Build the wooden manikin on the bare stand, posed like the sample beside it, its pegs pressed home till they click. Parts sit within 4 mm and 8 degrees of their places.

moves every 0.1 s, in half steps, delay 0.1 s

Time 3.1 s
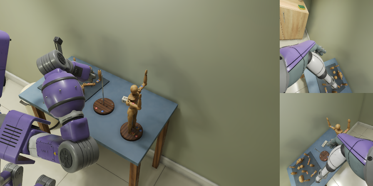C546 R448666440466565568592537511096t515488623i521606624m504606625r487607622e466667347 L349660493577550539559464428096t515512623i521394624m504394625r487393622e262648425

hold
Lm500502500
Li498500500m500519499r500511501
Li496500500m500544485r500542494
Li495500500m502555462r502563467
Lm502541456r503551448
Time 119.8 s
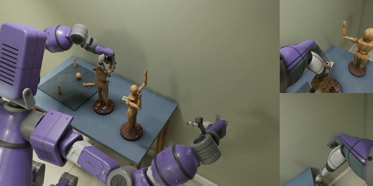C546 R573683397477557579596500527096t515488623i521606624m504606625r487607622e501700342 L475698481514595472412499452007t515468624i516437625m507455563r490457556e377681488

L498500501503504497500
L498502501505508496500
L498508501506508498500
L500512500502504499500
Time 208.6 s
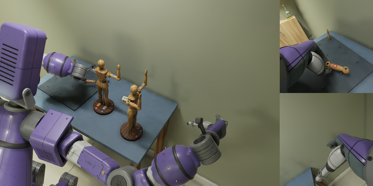C546 R573683397477557579596500527096t515488623i521606624m504606625r487607622e501700342 L432754520523595520564500424007t515469624i515437625m506456567r490459558e363693495

L504432454498540501500
L502432455498540501500m500499498r500499499e464458500
L502432455500538500500e466454494
L502434455500538500500
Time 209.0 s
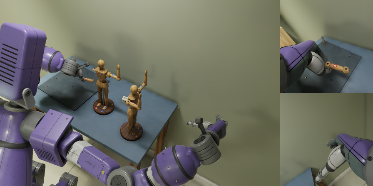C546 R573683397477557579596500527096t515488623i521606624m504606625r487607622e501700342 L433741511528595513543500410007t515469624i515437625m506456564r490458557e357687495

L504434456498540501500m500500499r500499499
L506438462498538501500
L509440465500538500500
L513444470500540500500
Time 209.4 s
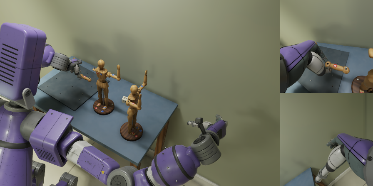C546 R573683397477557579596500527096t515488623i521606624m504606625r487607622e501700342 L434727502530595505516500401007t515469624i515437625m506455563r490457556e350679493

L515446476498540501500e478478493
L518448479498538501500
L524450483499538498500
L525456487499538498500
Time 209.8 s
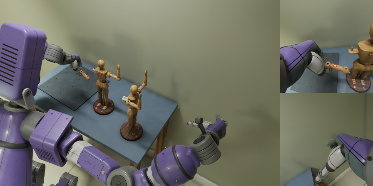C546 R573683397477557579596500527096t515488623i521606624m504606625r487607622e501700342 L437715496530595496487500401007t515469624i515437625m506455563r490457556e346675492

L527458491500540500500
L529460492500540500500
L532462494499538498500
L532462495499538498500
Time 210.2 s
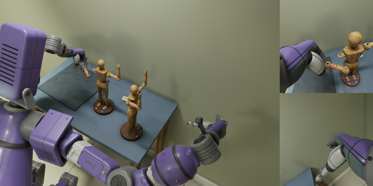C546 R573683397477557579596500527096t515488623i521606624m504606625r487607622e501700342 L443706493527595488460500408007t515469624i515437625m506455563r490457556e346675492

L533462497500538500500e518498498
L533464497500538500500
L533460497500540500500
L531466498500538500500
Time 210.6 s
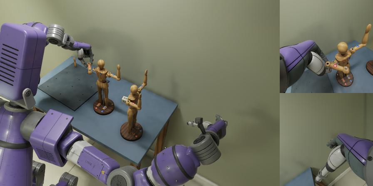C546 R573683397477557579596500527096t515488623i521606624m504606625r487607622e501700342 L450698492523595480436500423007t515469624i515437625m506455563r490457556e351675492

L527480499499530498500
L521498499499524498500
L510522499
L504534499502504499500
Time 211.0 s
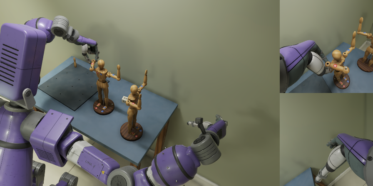C546 R573683397477557579596500527096t515488623i521606624m504606625r487607622e501700342 L455694492518595475419500441007t515469624i515437625m506455563r490457556e357678492

L500528500
hold
hold
hold
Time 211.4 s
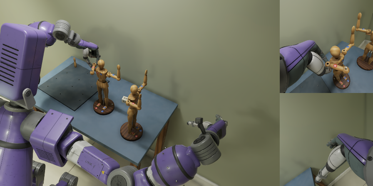C546 R573683397477557579596500527096t515488623i521606624m504606625r487607622e501700342 L456699492518595475419500442007t515469624i515437625m506455563r490457556e356680493

L499502503495504497500
L497504505492506496500
L498508507
L499510503497502499500
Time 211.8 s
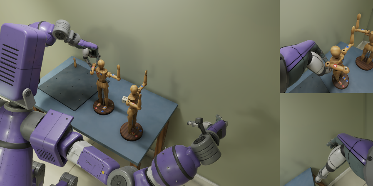C546 R573683397477557579596500527096t515488623i521606624m504606625r487607622e501700342 L455699492519594472417500444007t515469624i515437625m506455563r490457556e356682494

L500512500
L499512498e496502501
L500514500e496502501
L502514499e498500501
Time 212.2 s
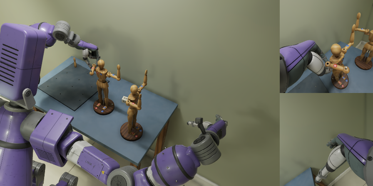C546 R573683397477557579596500527096t515488623i521606624m504606625r487607622e501700342 L455701492519594471417500444007t515469624i515438625m506455563r490457556e355683494

Le498502501
L500502500
hold
hold
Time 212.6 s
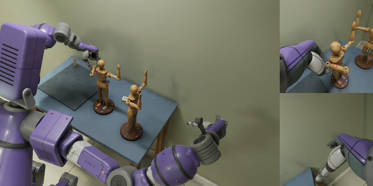C546 R573683397477557579596500527096t515488623i521606624m504606625r487607622e501700342 L455703492519594471417500444007t515469624i515438625m506455563r490457556e355684494

Lt501492498i501507498
Lt501500500i500501500
Lt500501500i500499500
Lt500501500i500499500
Lt500502500i500498500
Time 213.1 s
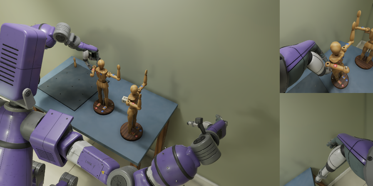C546 R573683397477557579596500527096t515488623i521606624m504606625r487607622e501700342 L455703492519594471417500444010t516471625i515436626m506455563r490457556e355684494

Lt500502500i500497500
Lt500507500i500493500m500501504r500501504
Li500495500r500501505
Lm500500507r500501506
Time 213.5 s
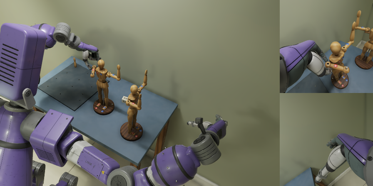C546 R573683397477557579596500527096t515488623i521606624m504606625r487607622e501700342 L455703492519594471417500444015t515474625i515432625m506456564r490457556e355684494

Li500499500m500500506r500501505
Lm500500506r500501505
Lm500501503r500501504
Lm500500502
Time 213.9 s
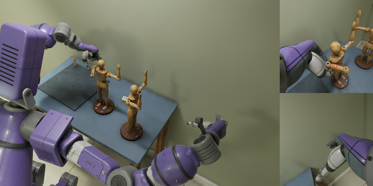C546 R573683397477557579596500527096t515488623i521606624m504606625r487607622e501700342 L455703492519594471417500444020t515478624i515429626m506456572r490459564e355684494

Lm500500502
L500490500
L500468500
L498446494500498500500
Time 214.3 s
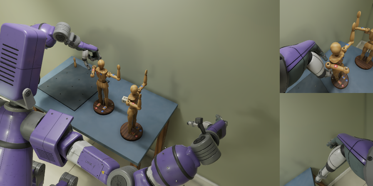C546 R573683397477557579596500527096t515488623i521606624m504606625r487607622e501700342 L455702492519594471417500444021t515478624i515429626m506457574r490460566e355683494

L496432487500496500500
L487434468501492502500
L480454446501486502500e484454484
L474474429503480501500
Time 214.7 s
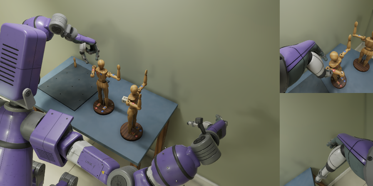C546 R573683397477557579596500527096t515488623i521606624m504606625r487607622e501700342 L453688486520594472420499439021t515478624i515429626m506457574r490460566e355674491

L471494421503476501500
L481514431501474502500e497484492
L496530451501474502500e516498497
L516550471501472502500
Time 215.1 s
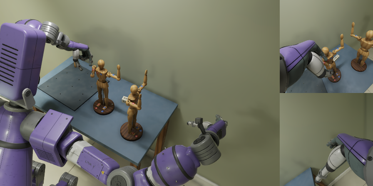C546 R573683397477557579596500527096t515488623i521606624m504606625r487607622e501700342 L449690472524595478433500426021t515478624i515429626m506457574r490460566e354669489

L532564494501472502500
L535566505501474502500
L530556509501480502500
L513534506500488500500
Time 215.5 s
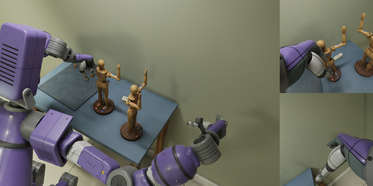C546 R573683397477557579596500527096t515488623i521606624m504606625r487607622e501700342 L456702472526595483448499415021t515478624i515429626m506457574r490460566e362671489

L492516501
L480504498
L478498497
L480498498
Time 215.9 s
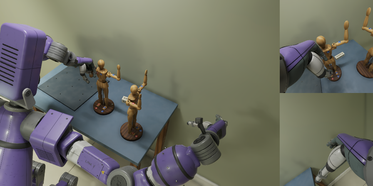C546 R573683397477557579596500527096t515488623i521606624m504606625r487607622e501700342 L454704472527595484450500414021t515478624i515429626m506457574r490460566e360672489

L484500501
L486500503501500502500
L488500502
L490500501e487494500
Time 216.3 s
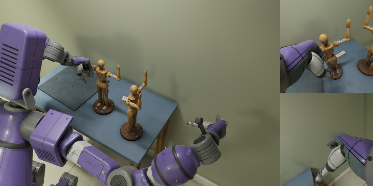C546 R573683397477557579596500527096t515488623i521606624m504606625r487607622e501700342 L450704472527595484450499414021t515478624i515429626m506457574r490460566e357672490

L490500501
L490500501
L492500503
L496500501
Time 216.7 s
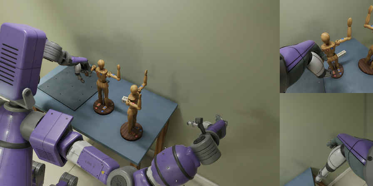C546 R573683397477557579596500527096t515488623i521606624m504606625r487607622e501700342 L448704472526595484450499414021t515478624i515429626m506457574r490460566e355671490

hold
L502500499
L508500497
L510490503499502498500t500505500i500495500
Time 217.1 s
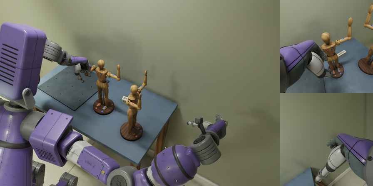C546 R573683397477557579596500527096t515488623i521606624m504606625r487607622e501700342 L448704473526595484450499414021t515478624i515429626m506457574r490460566e355671490

L507472515496508495500t500507500i500493500
L501456527493514492500
L498448539492520488500
L500464544489522487500
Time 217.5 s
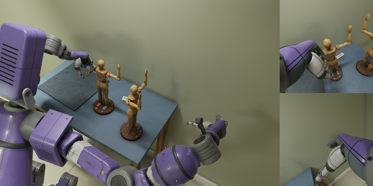C546 R573683397477557579596500527096t515488623i521606624m504606625r487607622e501700342 L449696477530593478442499419030t515485624i515422626m506457575r490460566e352674491

L501490548487524486500
L501512546489524485500
L500524536492518488500
L499520522496510493500
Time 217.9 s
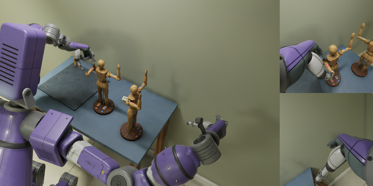C546 R573683397477557579596500527096t515488623i521606624m504606625r487607622e501700342 L450696485534588466430499428031t515485624i515422626m506457575r490460566e347682494

L499510511499504496500
L501502502499502498500e497498499
hold
hold
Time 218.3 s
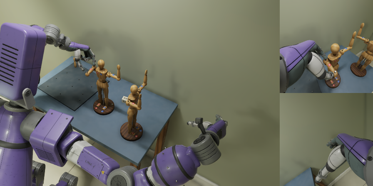C546 R573683397477557579596500527096t515488623i521606624m504606625r487607622e501700342 L450698487535587464428500431031t515485624i515422626m506457575r490460566e345686495

hold
L499506498
L499510498
L498512501
L499512503
